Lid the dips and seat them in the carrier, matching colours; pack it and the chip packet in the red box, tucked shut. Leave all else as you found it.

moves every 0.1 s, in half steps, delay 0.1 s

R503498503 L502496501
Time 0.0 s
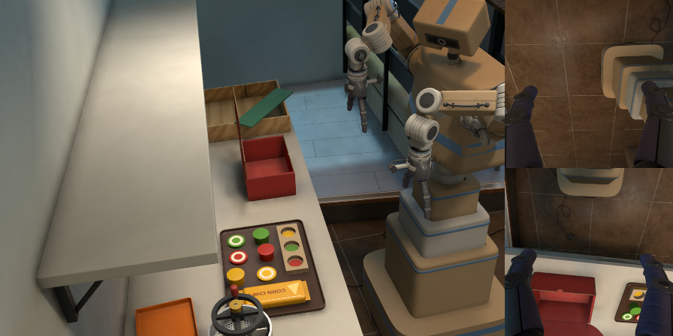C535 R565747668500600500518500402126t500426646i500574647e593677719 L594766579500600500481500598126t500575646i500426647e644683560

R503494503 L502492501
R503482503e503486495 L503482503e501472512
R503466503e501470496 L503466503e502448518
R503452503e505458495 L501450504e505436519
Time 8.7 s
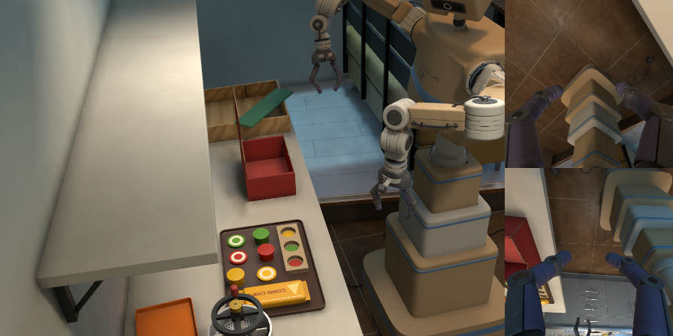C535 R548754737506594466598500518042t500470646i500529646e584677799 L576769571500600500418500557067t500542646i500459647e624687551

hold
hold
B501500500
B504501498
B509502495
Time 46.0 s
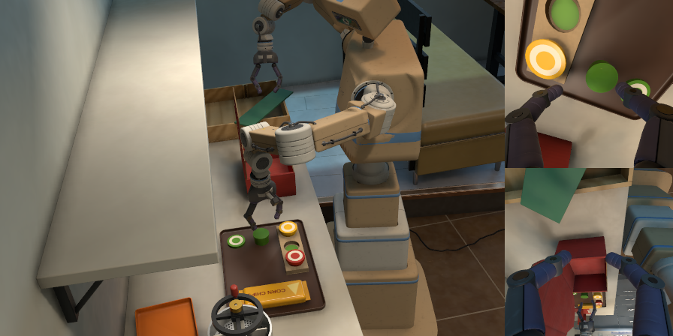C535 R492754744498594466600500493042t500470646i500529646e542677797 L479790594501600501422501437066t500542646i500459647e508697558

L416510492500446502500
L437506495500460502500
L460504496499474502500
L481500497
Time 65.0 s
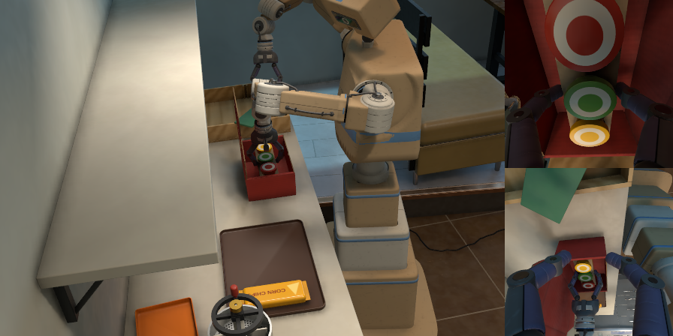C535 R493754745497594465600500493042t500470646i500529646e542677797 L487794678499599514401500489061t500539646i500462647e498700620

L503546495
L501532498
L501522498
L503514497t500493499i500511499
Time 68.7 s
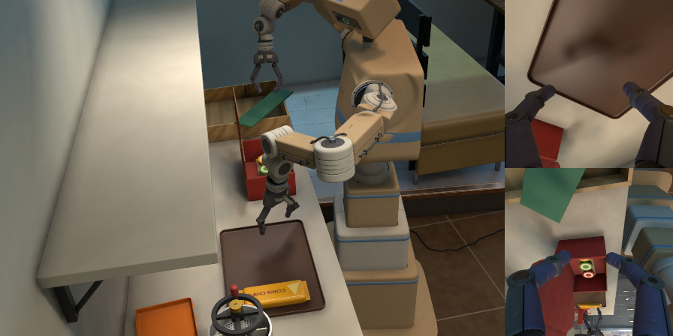C535 R493754744498594465600500493042t500470646i500529646e542677797 L492781578490599511429501429085t500552646i500450647e535697534

L492522370498428500500
L492522370498426500500
L493518382498434500500
L491514399498444500500
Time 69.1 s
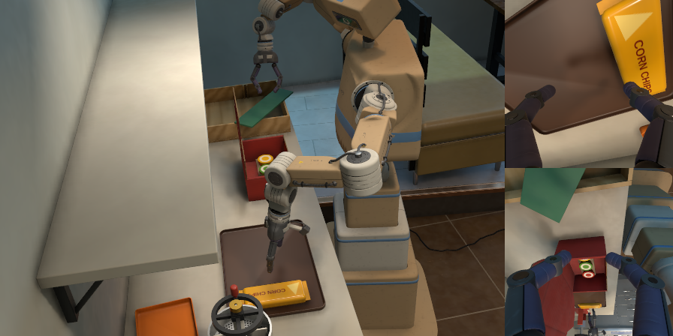C535 R493754744497594465600500493042t500470646i500529646e542677797 L491787549487599505477502403086t500552646i500450647e548703528

L494510425498458500500
L495504456496474501500
L497500480496486501500
hold
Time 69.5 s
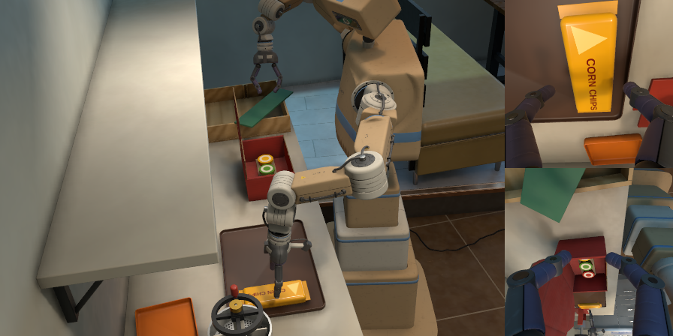C535 R493754744498594466600500493042t500470646i500529646e542677797 L490790531486599499511501401086t500552646i500450647e550704528

L500496502
hold
hold
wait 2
L501496504
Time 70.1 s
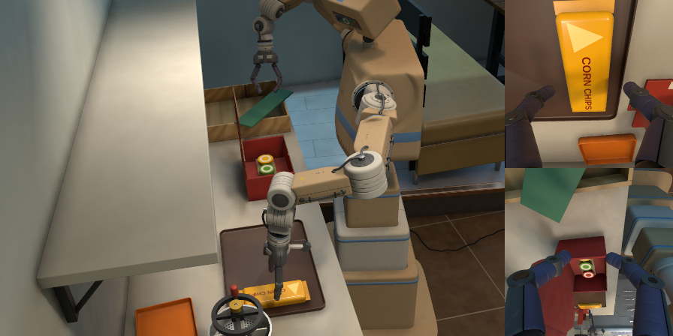C535 R493754744498594466600500493042t500470646i500529646e542677797 L489790531486599499512500401086t500552646i500450647e550704528

hold
hold
hold
L498508500
L494522501500502500500
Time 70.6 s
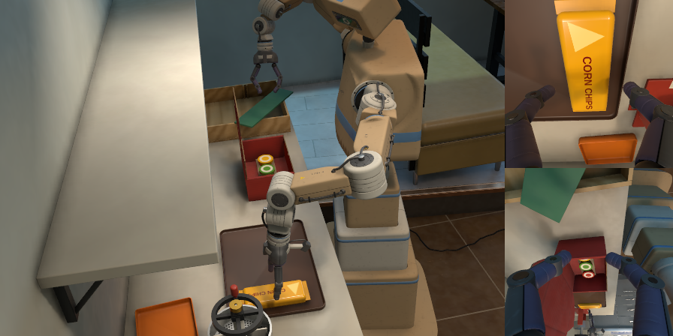C535 R493754744498594466600500493042t500470646i500529646e542677797 L489790531486599499512500401086t500552646i500450647e549704528

L494536501
L496542501
L500536500
L502520501t500492500i500506500
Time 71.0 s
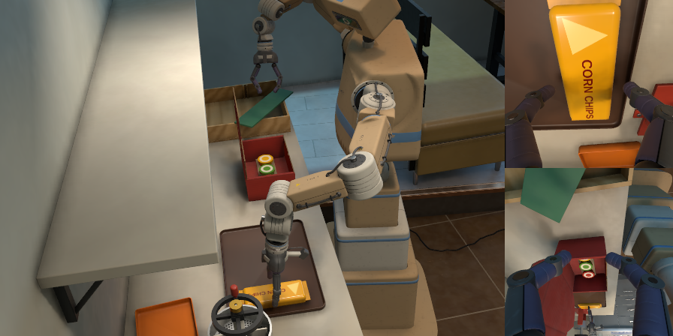C535 R493754744498594466600500493042t500470646i500529646e542677797 L488799531487599499511500401086t500552646i500450647e546706529

L504510501t500486500i500512500
Li500512500
L502498501i500505500
Lt500506500
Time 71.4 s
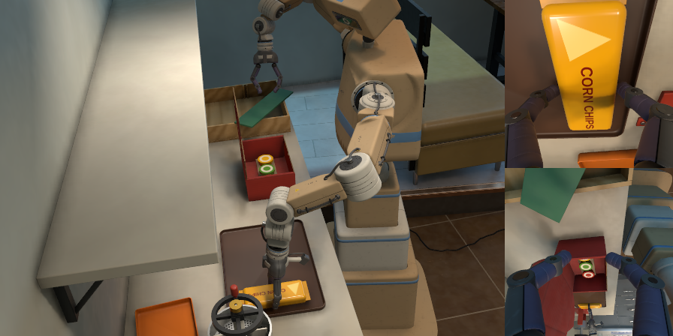C535 R493754744497594466600500493042t500470646i500529646e542677797 L488801531486599499511500401068t500541646i500457647e545706529

Lt500505500i500505500
Lt500500499i500508499
hold
L502484501t500496500
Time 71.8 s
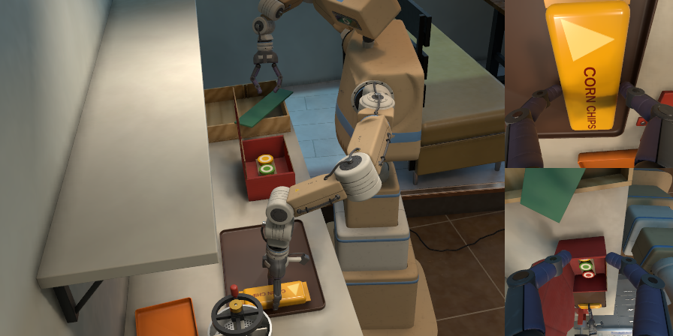C535 R493754744498594466600500493042t500470646i500529646e542677797 L488801531486599499511500401068t500545646i500460647e545706529

L500468502t500496500i500506500
L502446510500504500500
L504430524500512500500
L507438560500532500500
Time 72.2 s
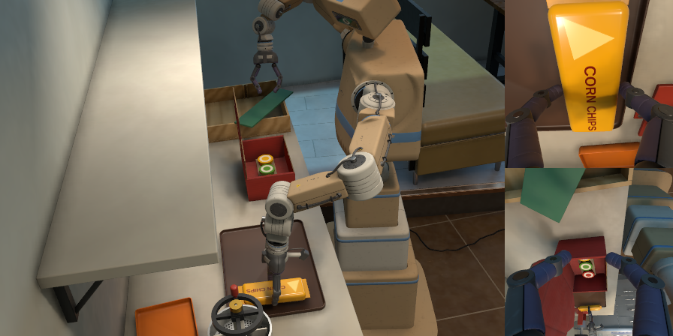C535 R493754744498594466600500493042t500470646i500529646e542677797 L488793532486599499508500400067t500545646i500461647e548704528

L510454598500552500500
L512466621500566498500e475484508
L513470633500572498500e458478513
L513470635502574500500e448478521
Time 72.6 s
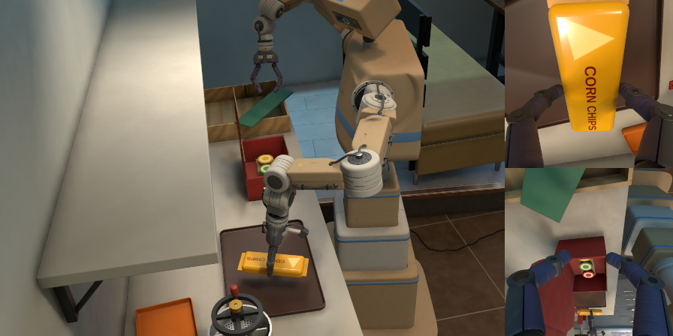C535 R493754744498594466600500493042t500470646i500529646e542677797 L489784554486599504469500405066t500545646i500462647e544701530

L515470636502574500500e437476528
L516470638501574498500e422468542
L516470640501576498500
L513472637501574498500
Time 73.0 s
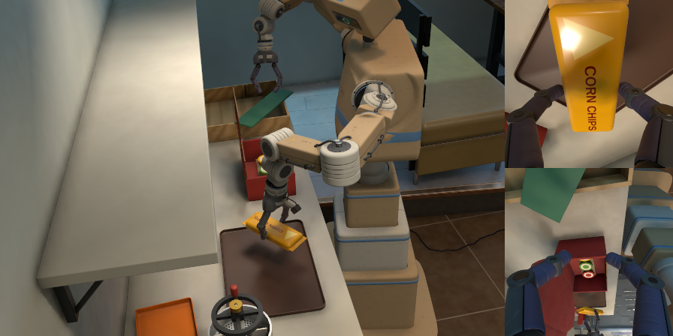C535 R493754744497594466600500493042t500470646i500529646e542677797 L491779579490599510429500430066t500544646i500462647e533697535

L513472637502570500500
L510476640502562500500
L506480639502548500500e417472605
L498486634502528500500e428478615
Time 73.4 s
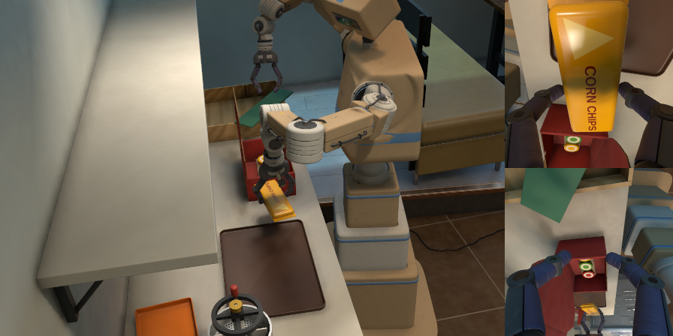C535 R493754744497594466600500493042t500470646i500529646e542677797 L493773612497599513402500478066t500544646i500462647e510689558

L493492636502514500500e437490627
L489496639502506500500e449494628
L488498635
L487498631
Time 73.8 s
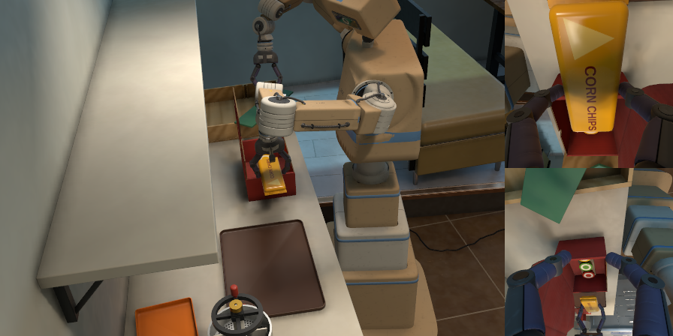C535 R493754745498594466600500493042t500470646i500529646e542677797 L491772642499599513401501489066t500544646i500462647e498687586

L487496629
L488496618
L489498604
L491498572
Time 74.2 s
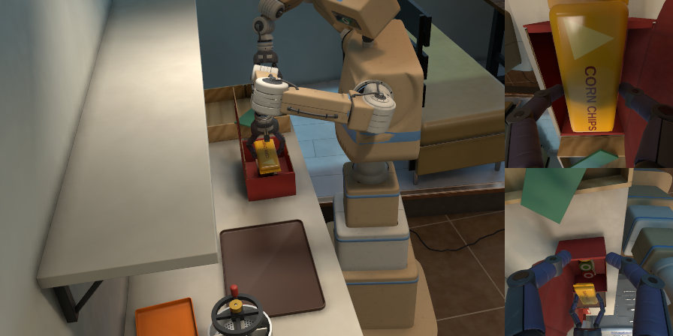C535 R493754745497594465600500493042t500470646i500529646e542677797 L489772670500599513401501489066t500544646i500462647e498688612

L494496543
L496496516
hold
hold
